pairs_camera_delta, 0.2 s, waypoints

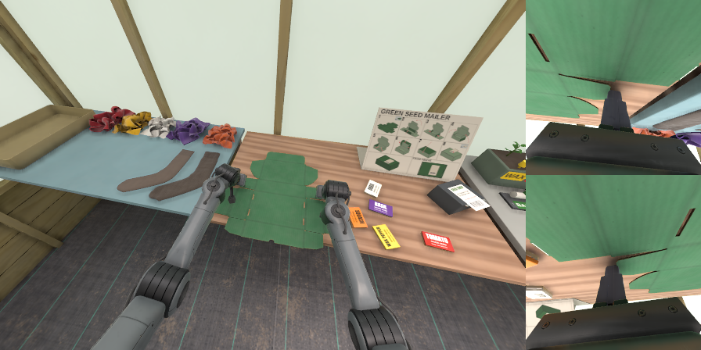R 274 85 801, 16 15 98, -98 -13 18, 0. L -113 28 854, 7 13 99, -98 -17 9, 0. Base. Camera 671, 0 -68 -74

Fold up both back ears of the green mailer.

R: position x=-11 y=-12 z=-10 rotation rx=+0.2 ry=-0.9 rz=-0.1 grip=+1 | L: position x=+11 y=-9 z=-13 rotation rx=+0.0 ry=+0.9 rz=+0.3 grip=+1 | base forward=+0 left=+0 turn_left=+0.0
